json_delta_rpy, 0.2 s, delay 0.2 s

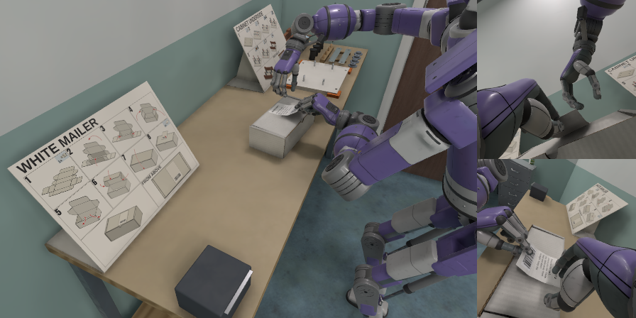R 511 -206 936, -13 4 -99, 32 95 0, 37, tips 15 21 124, 21 73 125, 4 73 125, -13 73 122. L 447 -138 914, 88 -11 -47, -48 -8 -87, 0, tips 16 -43 124, 17 -53 125, 7 -45 62, -10 -43 55. Base. Camera 228 787 1455, 34 -70 -63, -90 -43 -1

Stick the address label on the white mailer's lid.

{"right": {"position": {"x": -0.6, "y": 18.7, "z": -11.7}, "rotation": {"roll": 0.2, "pitch": -0.2, "yaw": 2.6}}}
